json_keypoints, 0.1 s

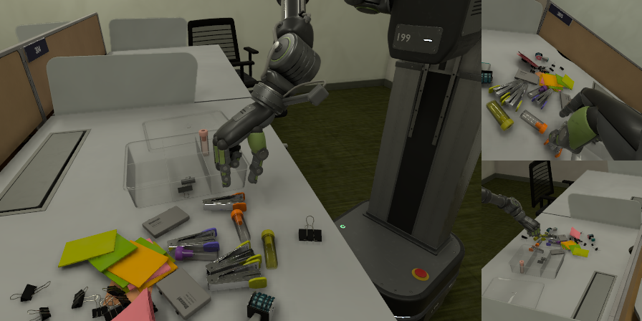R 634 -3 82, 8 15 -99, 92 -40 1, 19, tips 16 27 113, 18 74 113, 6 50 71, -12 46 64, -26 44 58. Camera 912 377 381, -52 -70 -49, -79 61 -3
{"arm": {"points": [624.5, -20.9, 200.2, 616.1, 4.4, 81.6, 651.5, -10.9, 82.1], "thumb": [15.9, 26.9, 113.3], "index": [17.6, 73.5, 113.3], "middle": [6.2, 50.0, 70.7], "ring": [-12.1, 46.3, 63.5], "little": [-26.1, 43.9, 58.4]}}

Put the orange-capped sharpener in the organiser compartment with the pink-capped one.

{"arm": {"points": [624.6, -19.8, 195.6, 617.1, 5.9, 77.0, 652.6, -9.7, 77.7], "thumb": [15.7, 27.0, 113.4], "index": [17.2, 74.0, 113.2], "middle": [6.2, 50.0, 70.8], "ring": [-12.1, 46.4, 63.7], "little": [-26.1, 43.9, 58.6]}}
